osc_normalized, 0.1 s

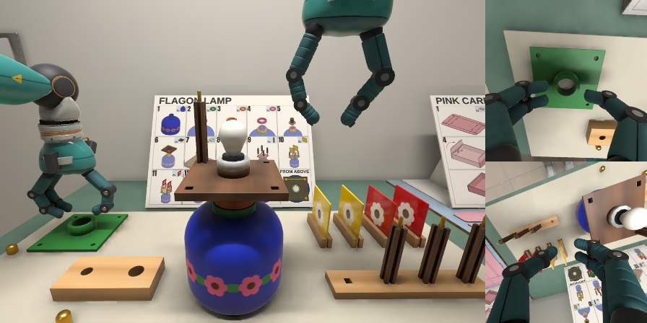R 491 -107 254, 0 4 -100, 26 97 4, 25, tips 0 -22 145, 12 20 146, -12 21 147. L 600 313 50, 0 0 -100, 0 -100 0, 48, tips 0 34 130, 12 -32 131, -12 -32 131. Base. Head 0 17. Camera 199 0 281, 96 0 -30, 0 -100 0

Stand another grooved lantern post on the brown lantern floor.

[-0.030, -0.143, -0.102, 0.008, 0.004, -0.064, 0.59, 0.000, 0.000, 0.000, 0.000, 0.000, 0.000, 0.000, 0.000, 0.000, 0.000, 0.000, 0.000, 0.000, 0.000, 0.000, 0.23, 0.000, 0.000, 0.000, 0.000, 0.000, 0.000, 0.000, 0.000, 0.000, 0.000, 0.000, 0.000, 0.000, 0.000]
